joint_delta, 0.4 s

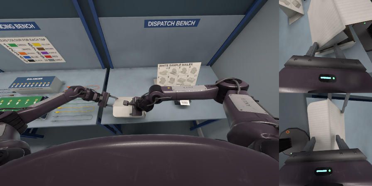R joints 65 32 -99 114 -44 -35 60, 378 48 181, 26 42 -87, 96 -2 27, 70. L joints 44 55 -75 81 -43 22 -11, 464 185 111, 7 -71 -70, -87 30 -40, 56. Torso joints 944. Base. Camera 122 1 791, 53 -2 -85, -3 -100 0

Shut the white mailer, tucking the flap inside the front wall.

R476484486402566544416500 L497495499494508495498499 B500500500
